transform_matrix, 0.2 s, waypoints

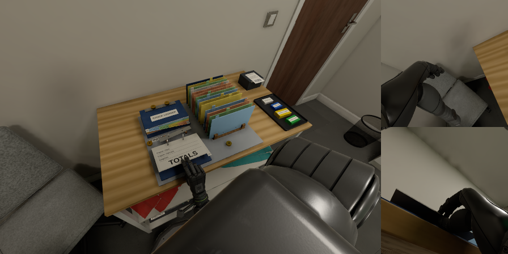R 312 -221 50, 96 -24 10, -11 -2 99, 0, tips 15 42 124, 24 54 126, 6 55 125, -10 43 56, -22 41 51. L 524 174 441, 0 0 -100, -100 0 0, 96, tips 15 12 123, 21 -106 124, 4 -106 125, -13 -107 122, -28 -104 102. Base. Head -38 50. Camera 52 -47 663, 50 -40 -77, -62 -79 0
right matrix: 0.241 -0.114 0.964 0.312 0.969 -0.024 -0.245 -0.221 0.051 0.993 0.104 0.050; gripper: 0.000; thumb: 0.015 0.042 0.124; index: 0.024 0.054 0.126; middle: 0.006 0.055 0.125; ring: -0.010 0.043 0.056; little: -0.022 0.041 0.051
left matrix: 0.001 -1.000 0.001 0.524 -1.000 -0.001 -0.001 0.174 0.001 -0.001 -1.000 0.441; gripper: 0.096; thumb: 0.015 0.012 0.123; index: 0.021 -0.106 0.124; middle: 0.004 -0.106 0.125; ring: -0.013 -0.107 0.122; little: -0.028 -0.104 0.102
base: 0.000 0.000 0.000
head: -0.664 0.873

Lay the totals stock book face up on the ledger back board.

right matrix: 0.246 -0.012 0.969 0.311 0.968 -0.049 -0.246 -0.221 0.050 0.999 -0.001 0.043; thumb: 0.019 0.062 0.115; index: 0.021 0.043 0.121; middle: 0.005 0.045 0.120; ring: -0.010 0.042 0.056
left matrix: 0.001 -1.000 -0.001 0.524 -1.000 -0.001 0.000 0.174 0.000 0.001 -1.000 0.441
